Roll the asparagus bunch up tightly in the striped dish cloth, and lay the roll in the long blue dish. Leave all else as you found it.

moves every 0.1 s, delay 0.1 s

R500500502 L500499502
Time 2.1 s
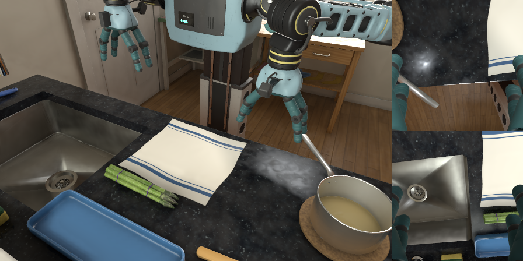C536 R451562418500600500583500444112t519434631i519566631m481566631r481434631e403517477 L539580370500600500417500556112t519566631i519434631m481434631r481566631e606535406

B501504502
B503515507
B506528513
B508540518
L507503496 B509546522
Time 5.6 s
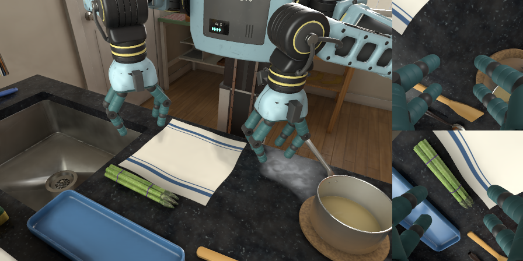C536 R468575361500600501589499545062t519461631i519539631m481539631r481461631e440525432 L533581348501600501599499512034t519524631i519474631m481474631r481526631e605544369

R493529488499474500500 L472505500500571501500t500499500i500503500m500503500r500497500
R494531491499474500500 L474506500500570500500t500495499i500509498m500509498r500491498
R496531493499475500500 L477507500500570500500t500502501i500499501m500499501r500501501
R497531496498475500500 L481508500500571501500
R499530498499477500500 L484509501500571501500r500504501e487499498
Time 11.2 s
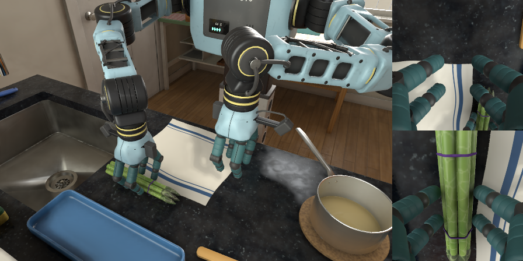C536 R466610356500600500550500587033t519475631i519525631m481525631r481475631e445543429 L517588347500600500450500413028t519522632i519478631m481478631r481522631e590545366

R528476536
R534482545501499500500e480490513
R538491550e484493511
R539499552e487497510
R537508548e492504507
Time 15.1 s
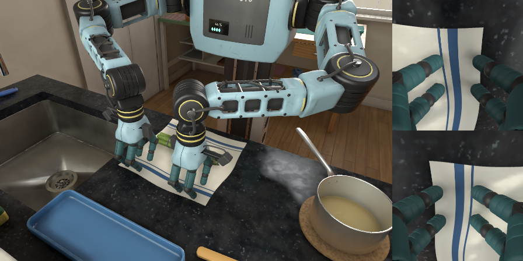C536 R460615377500600500549500587028t519477631i519522631m481522630r481478631e426544444 L495615356500600500451500413030t519523632i519477631m481477631r481523631e571555369

hold
hold
hold
R501499500
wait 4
R500501501 L500500501
L500501501
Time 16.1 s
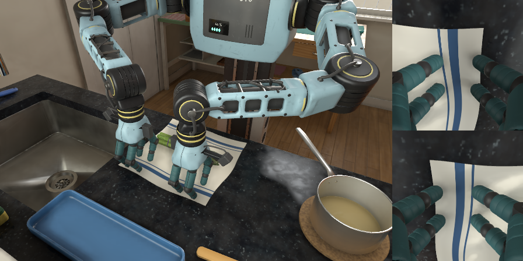C536 R460615377500600499549500587029t519477631i519523631m481523631r481478631e426544444 L495615356500600500450500413030t519523632i519477631m481477631r481523631e571555369

R501502501 L501502501
R501502501t500505500i500496500m500495500r500504500 L501502501t500494500i500506500m500506500r500495500
R501502502 L502502502
R502500504t500505500i500496500m500495500r500504500 L502501503t500494500i500506500m500506500r500495500
R502499505t500505500i500496500m500495500r500504500 L502500504t500494500i500506500m500506500r500495500
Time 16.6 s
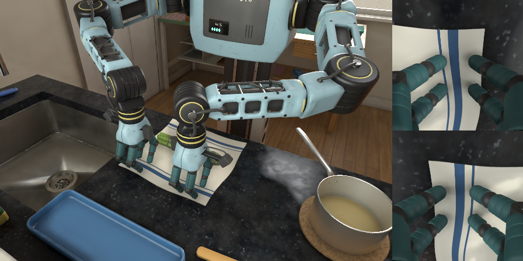C536 R460616377500600499549500587022t519481631i519520631m481519631r481481631e427544444 L495616356500600500450500413020t519518632i519482631m481482631r481520631e571556369

R503499505t500505500i500496500m500495500r500504500 L503499505t500494500i500506500m500506500r500495500
R503500504t500505500i500496500m500495500r500504500 L503500505t500494500i500506500m500506500r500495500
R503500504t500505500i500496500m500495500r500504500 L503501504t500494500i500506500m500506500r500495500
R503500505t500505500i500496500m500495500r500504500 L503502504t500494500i500506500m500506500r500495500
R503499505t500505500i500496500m500495500r500504500 L503502505t500494500i500506500m500506500r500495500
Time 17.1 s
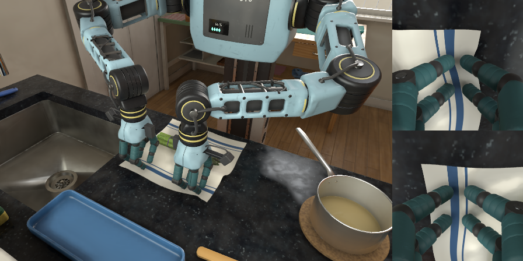C536 R461616379500600499549501587009t519489631i519514631m481512631r481486631e426544445 L496616358500600500451500413003t519509632i519490631m481490631r481513631e572556369

Rt500505500i500496500m500495500r500504500 L502502504t500494500i500506500m500506500r500495500
Rt500505500i500496500m500495500r500504500 Lt500494500i500506500m500506500r500495500
Ri500496500m500496500r500504500 L501503501t500498499i500508499m500506500r500495500
Ri500496500m500497500r500504500 Lr500493499
Ri500495500r500504500 Li500505498r500492499
Rt500504498i500495498m500495498r500505498 Lt500495498i500506497m500506497r500495497
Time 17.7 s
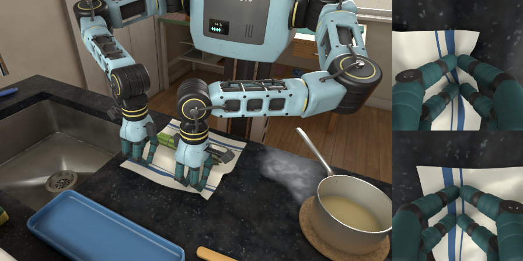C536 R462616380500600499549501587000t519495631i519509631m481506631r481492631e426544445 L497616359500600500450500413000t519507632i519493633m481495633r481509633e572556369

Ri500495497m500494497 Lt500483492i500524486m500524486r500477487
Ri500495497 Lt500473483i500539471m500539470r500462472
R500498501 L499503498t500466474i500546456m500546455r500454458
R500496500i500495498 L498502496
R499494499t500498500i500500499m500500499r500500499 L496502493t500468476m500543457
